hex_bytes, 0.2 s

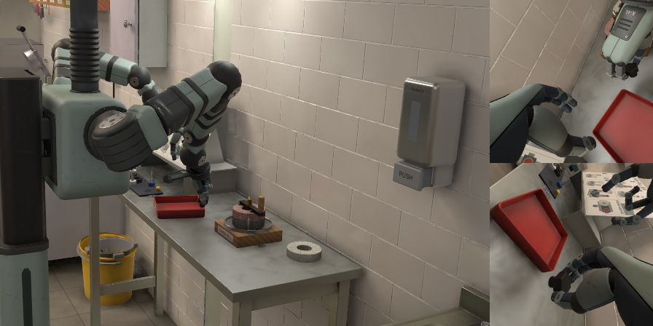R -92 572 1791, 26 95 15, -7 -13 99, 23, tips 14 20 105, 20 57 105, 5 55 105, -8 36 47. L -159 482 1910, 0 100 0, -100 0 -6, 50, tips 13 -8 104, 20 -71 105, 6 -70 105, -9 -34 55. Base. Camera 1394, 1 25 97, 100 -5 0

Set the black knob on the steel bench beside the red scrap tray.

6AA90D8CC8487196DBE687EF8197F68017F47FF800800800800800800800800800800800800600800800800800800800800800800800800800800800800
